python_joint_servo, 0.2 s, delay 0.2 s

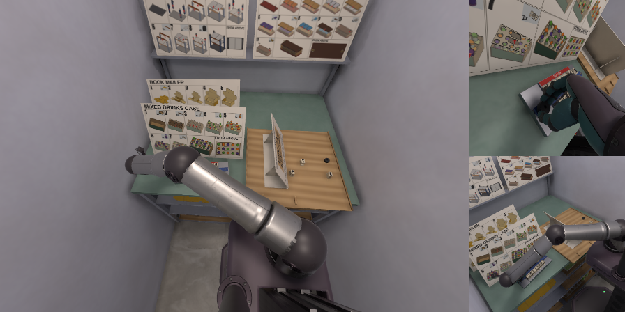R joints -61 79 9 47 137 -81 -43, 412 482 43, 2 -3 -100, 58 -82 4, 19, tips 15 30 124, 24 63 125, 5 64 125, -10 43 55, -22 42 50. Torso joints 819. Base. Head 3 57. Camera 13 162 841, 54 2 -84, 5 -100 0
arm.servo_j([-1.065, 1.381, 0.160, 0.816, 2.388, -1.405, -0.754])
arm.gripper.move(0.019)
arm.move_thumb(0.015, 0.030, 0.124)
arm.move_index(0.024, 0.063, 0.125)
arm.move_middle(0.005, 0.064, 0.125)
arm.move_ring(-0.010, 0.043, 0.055)
arm.move_little(-0.022, 0.042, 0.050)
torso.move(0.819)
base.move(0.000, 0.000, 0.000)
head.move(0.049, 1.001)

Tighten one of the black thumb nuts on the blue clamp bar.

arm.servo_j([-1.066, 1.382, 0.161, 0.812, 2.393, -1.414, -0.750])
arm.gripper.move(0.006)
arm.move_thumb(0.016, 0.029, 0.124)
arm.move_index(0.024, 0.064, 0.125)
arm.move_middle(0.005, 0.065, 0.125)
arm.move_ring(-0.011, 0.043, 0.055)
base.move(0.000, 0.000, 0.001)
